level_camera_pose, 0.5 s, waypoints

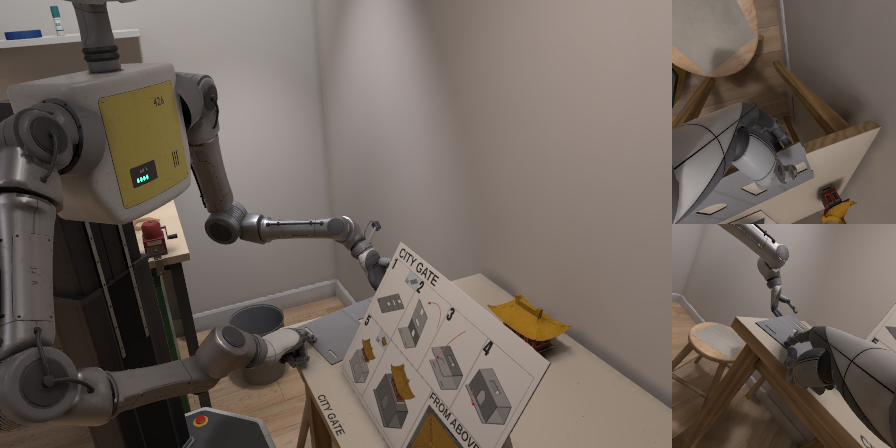R -140 740 926, 24 94 24, 68 -34 65, 0, tips 27 85 102, 32 125 128, 5 43 70, -11 40 63. L 148 714 1219, 73 0 -68, 0 -100 0, 27, tips 15 -29 134, 25 -72 135, 7 -72 135, -11 -73 131. Base. Camera 722, -3 40 92, 100 7 0
R465685482524594524568466565000t500500500i500500500m500500500r500500500 L537678555573500432500400500027t500500500i500500500m500500500r500500500 B500500500

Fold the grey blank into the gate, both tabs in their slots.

R465687481522595522569469566000i499479507m500499499 L537678555573500432500400500000t506468491i499521494m500512501
